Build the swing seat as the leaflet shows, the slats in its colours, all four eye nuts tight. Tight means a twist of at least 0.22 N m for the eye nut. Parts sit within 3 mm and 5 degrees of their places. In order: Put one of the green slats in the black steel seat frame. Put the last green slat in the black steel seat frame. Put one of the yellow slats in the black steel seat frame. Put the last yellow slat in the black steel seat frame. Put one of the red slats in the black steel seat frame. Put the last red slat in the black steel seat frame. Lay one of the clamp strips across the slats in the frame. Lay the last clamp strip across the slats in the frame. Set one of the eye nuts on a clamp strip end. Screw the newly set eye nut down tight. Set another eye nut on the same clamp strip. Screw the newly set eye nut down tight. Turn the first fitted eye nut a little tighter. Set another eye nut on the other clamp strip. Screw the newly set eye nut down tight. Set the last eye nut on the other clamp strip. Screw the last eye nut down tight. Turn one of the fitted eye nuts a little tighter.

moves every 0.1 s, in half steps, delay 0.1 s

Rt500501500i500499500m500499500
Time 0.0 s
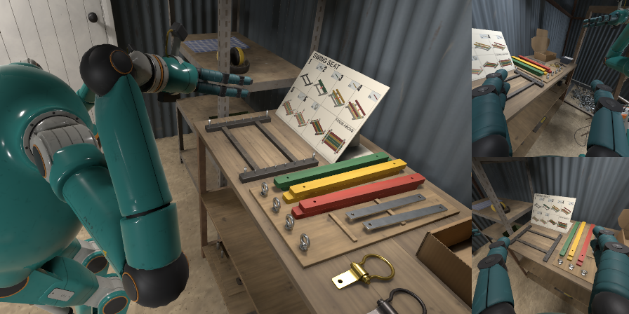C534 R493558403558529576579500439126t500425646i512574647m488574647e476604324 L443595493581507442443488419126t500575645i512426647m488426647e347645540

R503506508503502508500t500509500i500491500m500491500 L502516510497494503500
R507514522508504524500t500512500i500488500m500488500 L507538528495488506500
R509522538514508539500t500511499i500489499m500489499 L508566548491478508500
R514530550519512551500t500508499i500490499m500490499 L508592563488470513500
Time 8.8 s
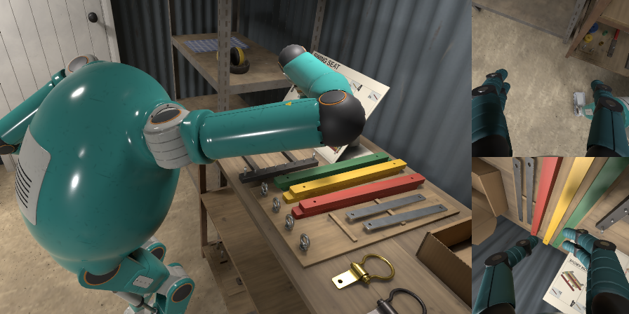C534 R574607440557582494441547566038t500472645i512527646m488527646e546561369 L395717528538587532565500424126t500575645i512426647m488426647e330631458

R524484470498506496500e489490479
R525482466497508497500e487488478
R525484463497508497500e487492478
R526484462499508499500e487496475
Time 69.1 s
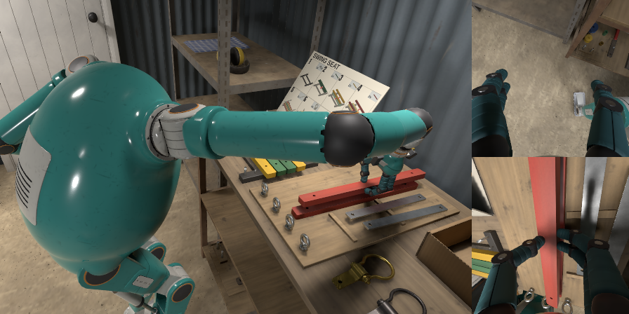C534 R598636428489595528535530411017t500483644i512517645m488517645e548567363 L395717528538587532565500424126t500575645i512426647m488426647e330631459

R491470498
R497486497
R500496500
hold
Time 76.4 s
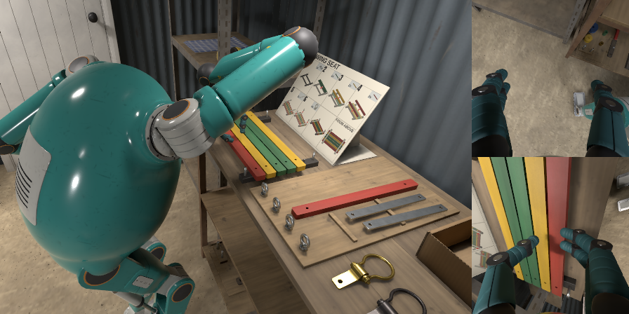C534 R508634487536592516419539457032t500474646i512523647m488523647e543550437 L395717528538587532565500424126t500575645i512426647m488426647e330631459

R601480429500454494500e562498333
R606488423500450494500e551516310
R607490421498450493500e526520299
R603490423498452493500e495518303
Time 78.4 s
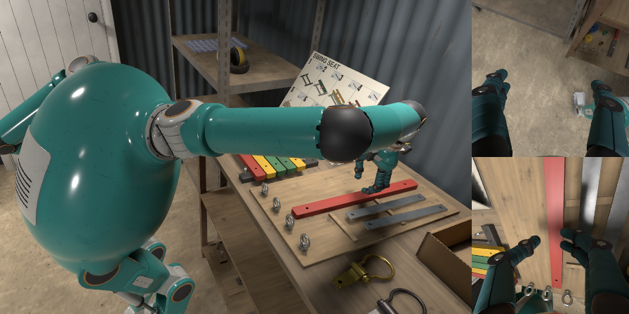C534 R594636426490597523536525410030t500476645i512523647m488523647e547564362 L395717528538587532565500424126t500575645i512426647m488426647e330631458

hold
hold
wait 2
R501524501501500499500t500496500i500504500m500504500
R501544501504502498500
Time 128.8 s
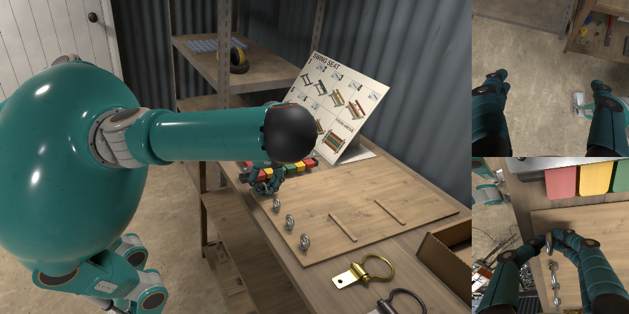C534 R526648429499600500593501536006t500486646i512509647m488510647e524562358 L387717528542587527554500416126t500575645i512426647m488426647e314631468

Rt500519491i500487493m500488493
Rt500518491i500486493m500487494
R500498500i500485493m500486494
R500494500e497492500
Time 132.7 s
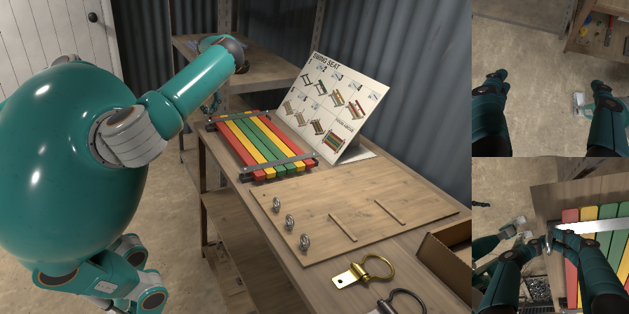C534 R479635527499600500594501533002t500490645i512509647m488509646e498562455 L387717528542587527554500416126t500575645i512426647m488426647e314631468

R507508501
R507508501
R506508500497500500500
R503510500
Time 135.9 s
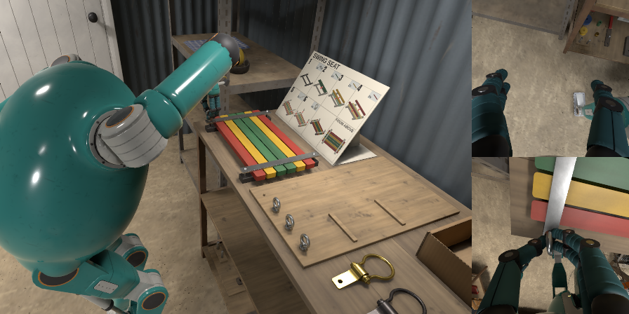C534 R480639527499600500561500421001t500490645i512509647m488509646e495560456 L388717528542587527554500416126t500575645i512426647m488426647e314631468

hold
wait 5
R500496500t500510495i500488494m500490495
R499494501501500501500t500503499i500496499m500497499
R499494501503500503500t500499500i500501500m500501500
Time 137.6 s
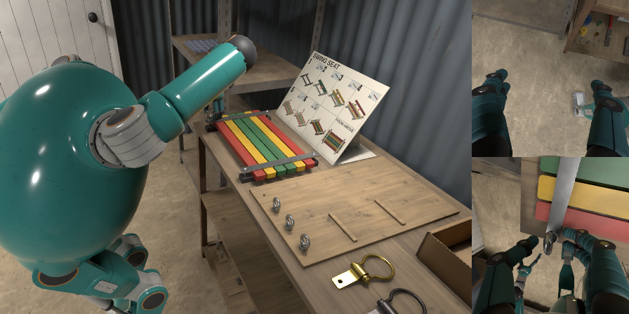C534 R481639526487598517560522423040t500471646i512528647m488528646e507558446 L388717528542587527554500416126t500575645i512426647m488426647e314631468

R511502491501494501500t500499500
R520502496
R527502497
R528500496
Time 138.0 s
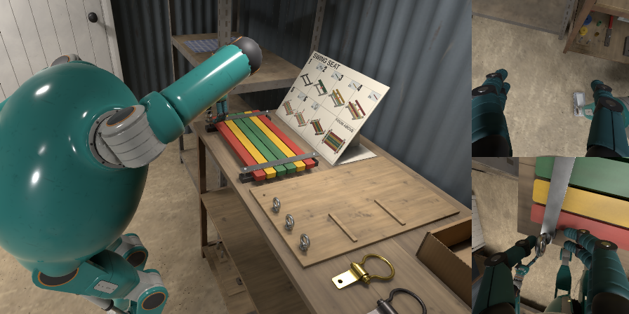C534 R485639525485597518562523425042t500470646i512529647m488529646e509560444 L387717528542587527554500416126t500575645i512426647m488426647e314631468

R525500490
R523500483
R516502476
R505502473t500504499
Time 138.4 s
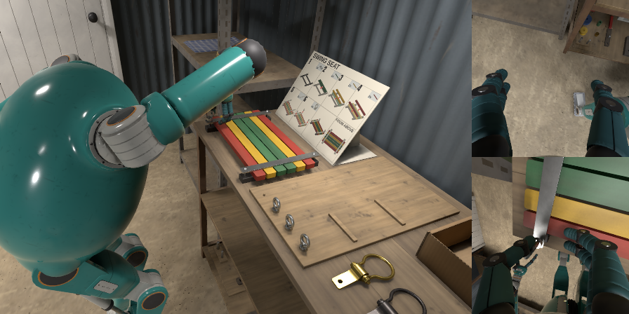C534 R489639522486597518562523425045t500467646i512529647m488529646e512559441 L387717528542587527554500416126t500575645i512426647m488426647e314631468

R494500471
R484500475t500505499
R475500483
R471500493
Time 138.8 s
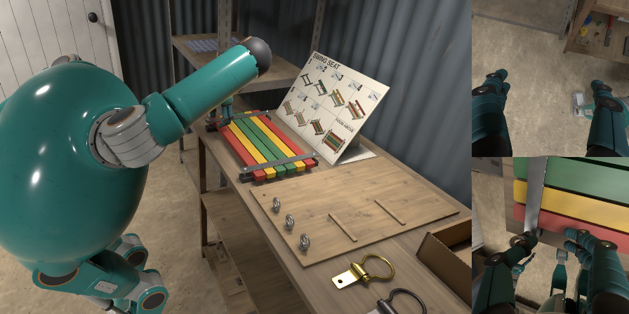C534 R487639517486597518562523425039t500473645i512529647m488529646e514557438 L388717528542587527554500416126t500575645i512426647m488426647e314631468

R470500503t500499500
R472500513t500497500
R476500521t500495501e480498522
R483500528t500493501
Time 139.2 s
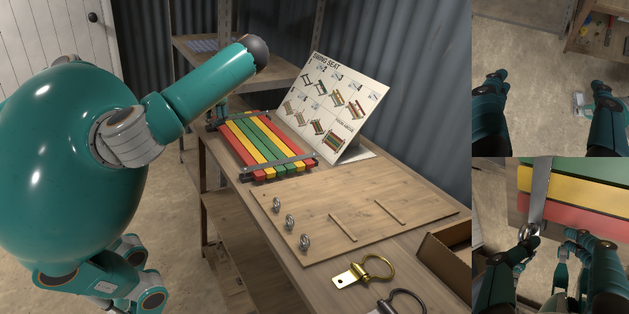C534 R482639518486597517562523425036t500476644i512529647m488529646e511556441 L388717528542587527554500416126t500575645i512426647m488426647e314631468

R496500531t500492502
R509500529t500491502
R518500524
R526500515
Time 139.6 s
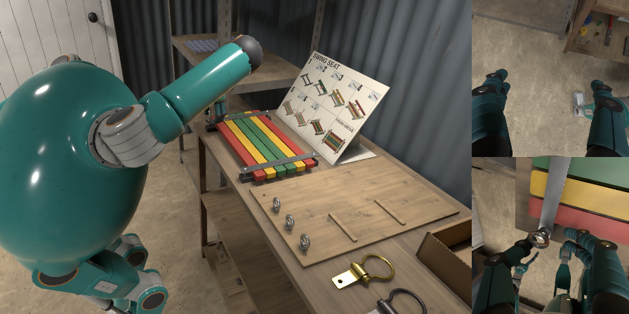C534 R483639524485597517562523425045t500467646i512529647m488529646e509559444 L387717528542587527554500416126t500575645i512426647m488426647e314631468

R529500507
R520500502
Rt500504499
Rt500505499
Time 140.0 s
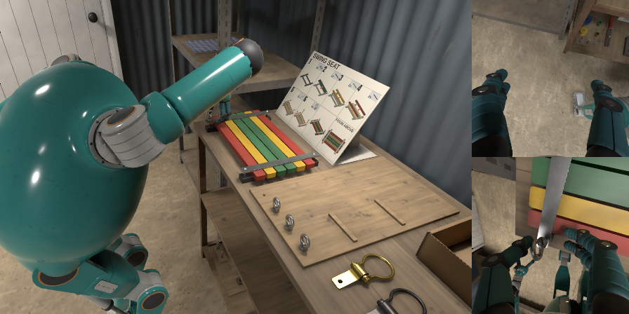C534 R486639525485597518562523425048t500464646i512529647m488529646e510560444 L388717528542587527554500416126t500575645i512426647m488426647e314631468

Rt500506499
Rt500506499
Rt500507499
Rt500507499
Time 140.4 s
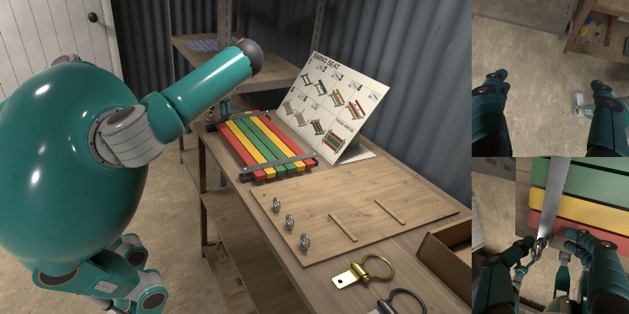C534 R486639525486597518562523425045t500467646i512529647m488529646e510560444 L387717528542587527554500416126t500575645i512426647m488426647e314630468

hold
Rt500506499
hold
hold
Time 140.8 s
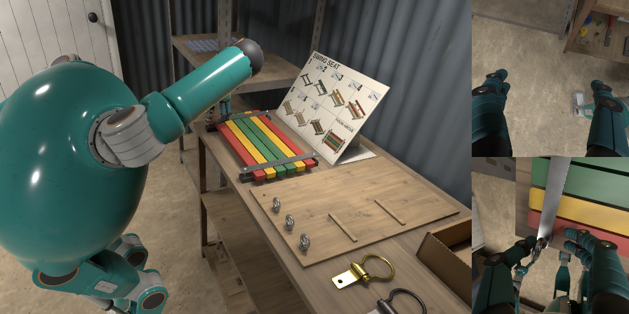C534 R487639525486597518562523425042t500470646i512529647m488529646e510560444 L387717528542587527554500416126t500575645i512426647m488426647e314630468

hold
hold
R503500497
R509500492
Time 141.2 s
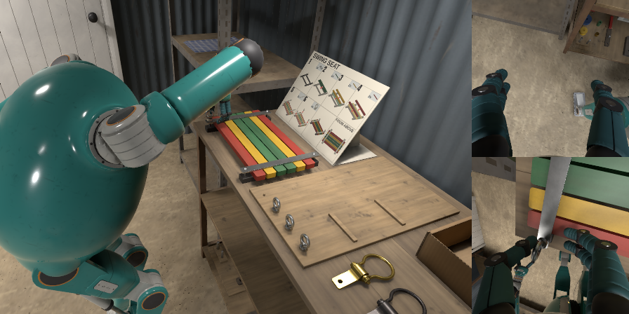C534 R487639525486597518562523425041t500471645i512529647m488529646e510560444 L387717528542587527554500416126t500575645i512426647m488426647e314630468

R516500485
R516500476t500503499
R507502471
R496500472
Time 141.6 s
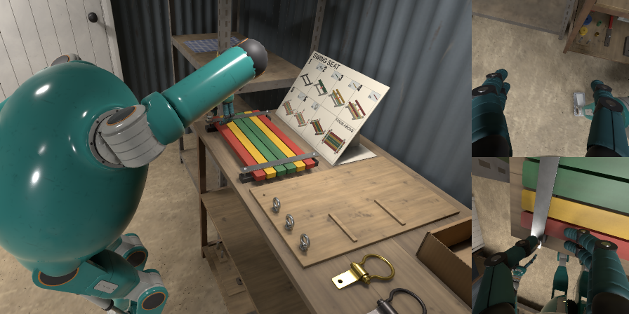C534 R490639521486597518562523425040t500472645i512529647m488529646e513559440 L388717528542587527554500416126t500575645i512426647m488426647e314630468

R484500475
R478500483t500500501
R474500490t500498501
R472500502t500496501
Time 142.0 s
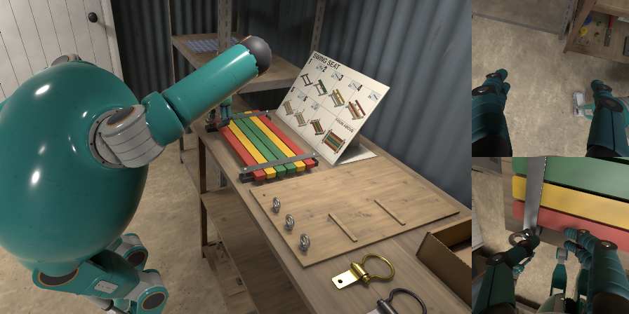C534 R486639517486597518562523425037t500475645i512529647m488529646e513556438 L388717528542587527554500416126t500575645i512426647m488426647e314630468

R472500510t500495501
R474500520t500494501
R482500527t500493501
R493500532t500492501
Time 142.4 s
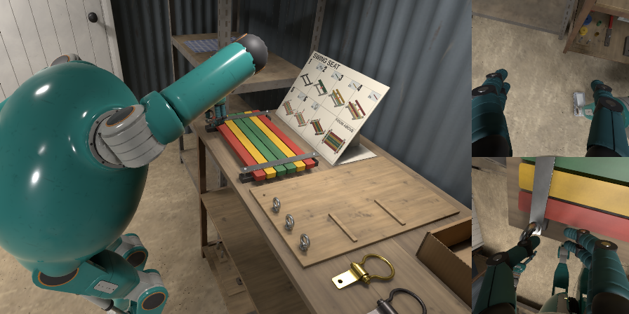C534 R481639519486597517562523425038t500474645i512529647m488529646e511557441 L387717528542587527554500416126t500575645i512426647m488426647e314630468

R506500532500500500500t500492501
R517500526t500493501
R524500518
R530500508
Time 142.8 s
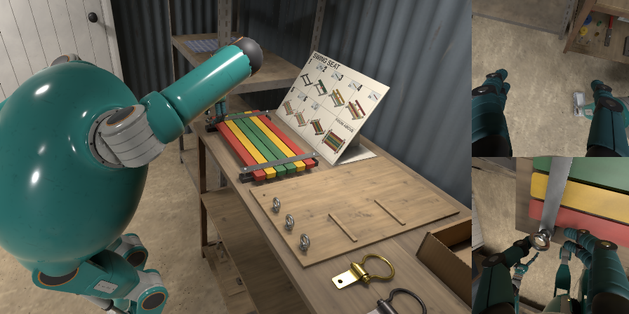C534 R483639525485597517563522425047t500465646i512529647m488529646e509560445 L387717528542587527554500416126t500575645i512426647m488426647e314631468

R531500498t500502500
R526500489t500504500e509494487
R522500482t500506499
R511502475t500507499
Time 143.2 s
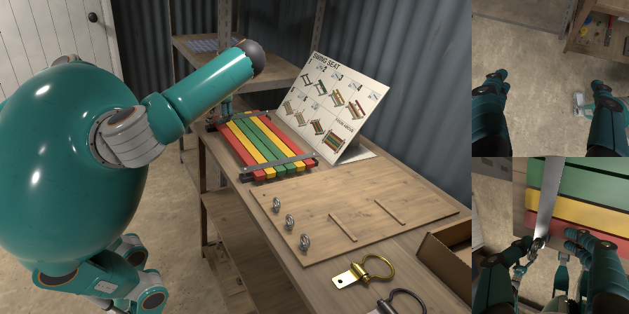C534 R489639523485597517562523425048t500464646i512529647m488529646e511560442 L387717528542587527554500416126t500575645i512426647m488426647e314631468

R501500472t500508499
R491500474t500508499
R483500477t500507499
R472500486
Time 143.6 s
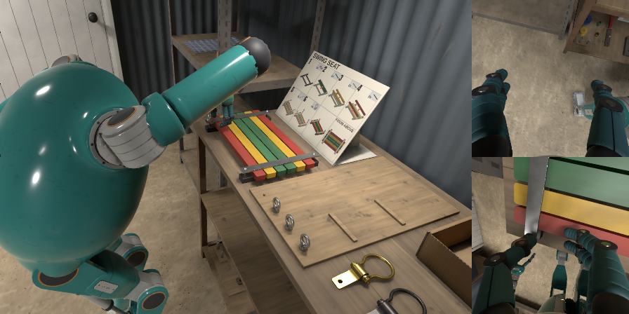C534 R488639518486597518562523425039t500473645i512529647m488529646e513557438 L388717528542587527554500416126t500575645i512426647m488426647e314631468

R470500495
R471500506t500498501
R474500517t500496501
R480500525t500494501
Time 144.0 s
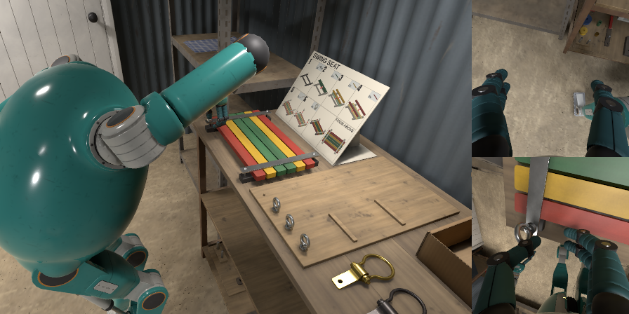C534 R483639518486597517562522425035t500477644i512529647m488529646e511556440 L388717528542587527554500416126t500575645i512426647m488426647e314631468

R489500530t500492501
R500500530t500491502
R512500529t500491502
R523500523t500493501
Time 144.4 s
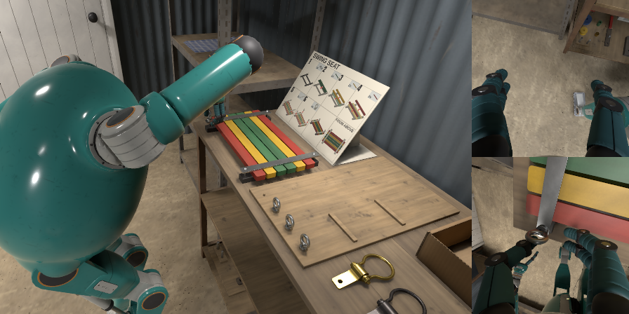C534 R482640523485597517563522425043t500469646i512529647m488529646e509559444 L387717528542587527554500416126t500575645i512426647m488426647e314631468

R529502512
R531502501
R528500493t500502500
R522500485t500505499
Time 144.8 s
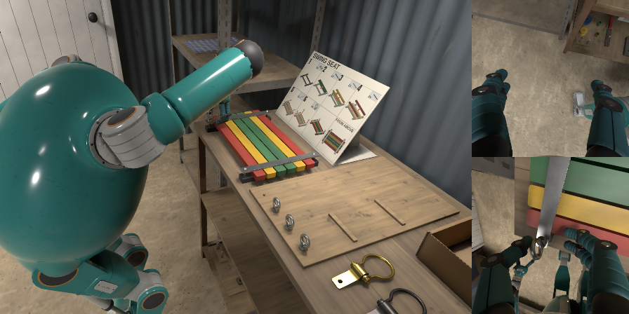C534 R487640524485597517562523425049t500463646i512529647m488529646e511561443 L387717528542587527554500416126t500575645i512426647m488426647e314631468

R514502475t500506499
R505502473t500508499
R496500472t500508499
R484500475t500508499
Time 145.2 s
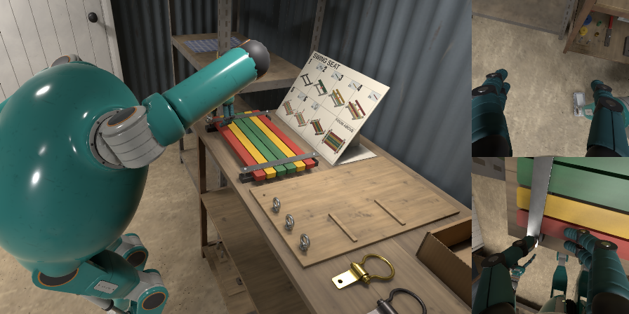C534 R489640519486597518562523425044t500468646i512529647m488529646e514559439 L388717528542587527554500416126t500575645i512426647m488426647e314631468

R475500483e496482496
R470500495
R469500502
R471502512t500496501
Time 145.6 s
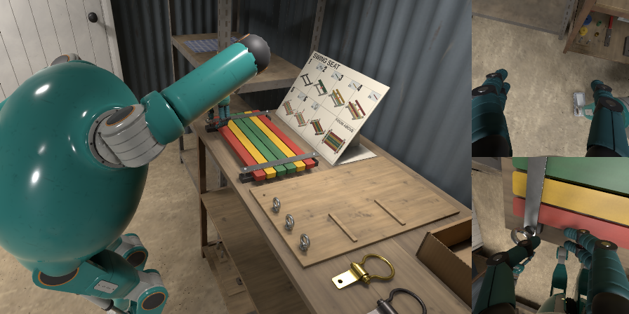C534 R484640517486597517562523425036t500476644i512529647m488529646e512556439 L387717528542587527554500416126t500575645i512426647m488426647e314630468

R476500521t500494501
R486500528t500493502
R495500530t500492502
R500500521t500491502
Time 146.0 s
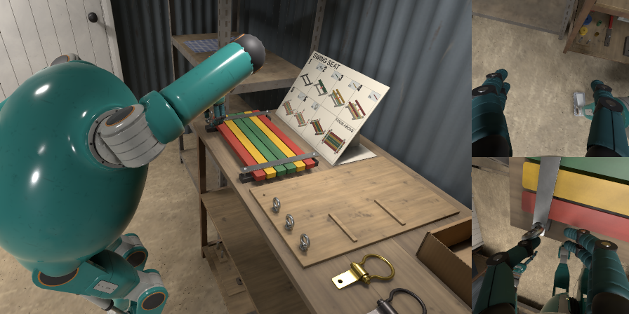C534 R481640521485597517562522425038t500473645i512529647m488529646e510558443 L387717528542587527554500416126t500575645i512426647m488426647e314630468

R502500510t500492501
R502500504
hold
Rt500499500
hold
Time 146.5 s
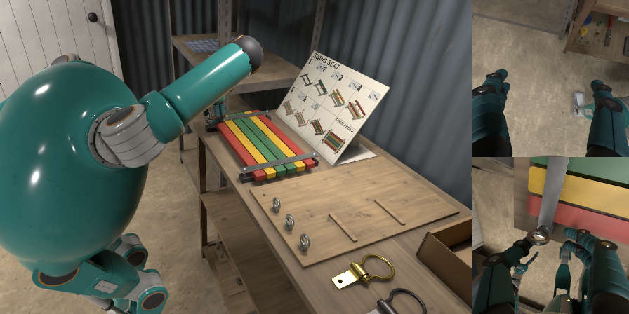C534 R481640522486597517562522425045t500467646i512529647m488529646e509558444 L387717528542587527554500416126t500575645i512426647m488426647e314630468

Rt500501500
hold
R501498501t500504499i500496500m500497500
R501490501t500506499i500495500m500496500
R501480501499502501500i500495500
R503468500t500505500i500495500m500496500
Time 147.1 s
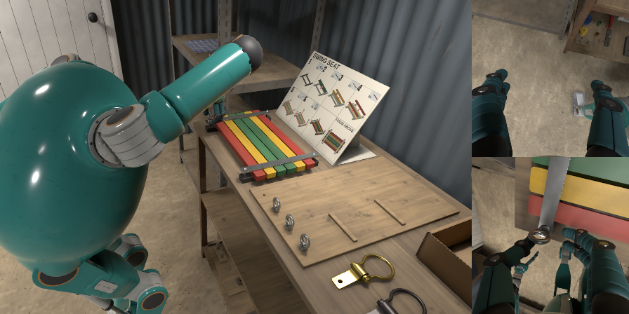C534 R481638522485597517562522425038t500470646i512525646m488526646e509557444 L387717528542587527554500416126t500575645i512426647m488426647e314630468

R505462494500500500500t500505500m500496500
R522470460501488493500t500505500m500496500
R538482421502474489500t500504499i500497499m500498500
R550488395502468489500t500507498i500494499m500495499e546466409
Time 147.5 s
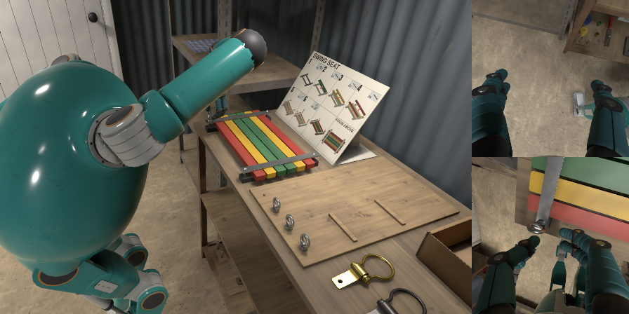C534 R486632514488598516570520431029t500476645i512521646m488522646e513552435 L387717528542587527554500416126t500575645i512426647m488426647e314630468

R553490386502466486500t500502500i500500501m500499500
R553490384502464486500t500508498i500495499m500494499
R553488384502462486500t500499501i500503501m500501501
R554490382500462484500t500498501e526486381
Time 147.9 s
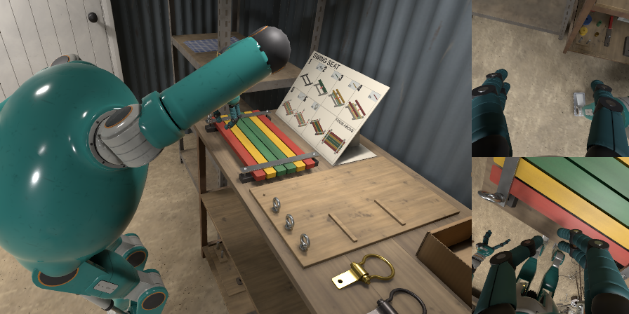C534 R498629489494598517587514453019t500482644i512517646m488518646e523547411 L387717528542587527554500416126t500575645i512426647m488426647e314630468

R555492381499464486500e517492379
R554494382498464487500e513506377
R555498383495464490500e506516379
R555500383491466495500e497522383
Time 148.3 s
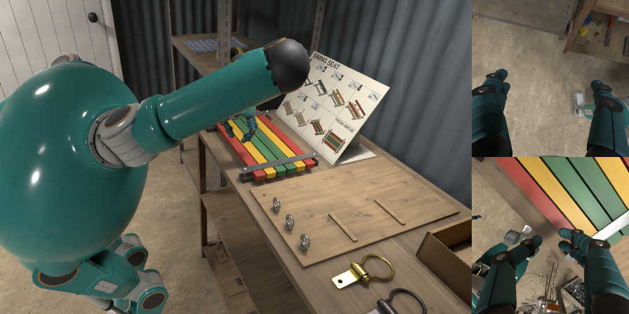C534 R510628463498599516598505479025t500478645i512521647m488521647e525547383 L387717528542587527554500416126t500575645i512426647m488426647e314630468

R555502383487466497500e489524392
R555504383487466497500e483528396
R554504385487466497500e477530402
R554506382487466497500e471532410
